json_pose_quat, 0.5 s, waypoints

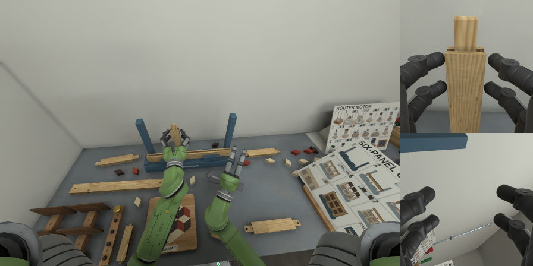R 449 -156 255, 82 -38 43, -39 17 90, 66, tips 18 -41 146, 18 41 146, -18 40 147, -18 -42 147. L 555 111 255, 99 10 0, 10 -99 -1, 46, tips 19 31 146, 18 -31 146, -18 -31 146, -18 30 146. Base. Head 0 45. Camera 113 0 708, 71 0 -71, 0 -100 0
{"right": {"position": [0.449, -0.156, 0.255], "rotation": [0.710, 0.453, 0.286, 0.456], "gripper": 0.066, "thumb": [0.018, -0.041, 0.146], "index": [0.018, 0.041, 0.146], "middle": [-0.018, 0.040, 0.147], "ring": [-0.018, -0.042, 0.147]}, "left": {"position": [0.555, 0.111, 0.255], "rotation": [0.041, -0.705, -0.032, -0.707], "gripper": 0.046, "thumb": [0.019, 0.031, 0.146], "index": [0.018, -0.031, 0.146], "middle": [-0.018, -0.031, 0.146], "ring": [-0.018, 0.030, 0.146]}, "base": [0.000, 0.000, 0.000], "head": [-0.001, 0.785]}

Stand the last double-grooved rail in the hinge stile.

{"right": {"middle": [-0.018, 0.041, 0.147], "ring": [-0.018, -0.041, 0.147]}, "left": {"position": [0.556, 0.111, 0.255], "gripper": 0.058, "thumb": [0.019, 0.037, 0.146], "index": [0.018, -0.037, 0.146], "middle": [-0.018, -0.037, 0.146], "ring": [-0.018, 0.037, 0.146]}}
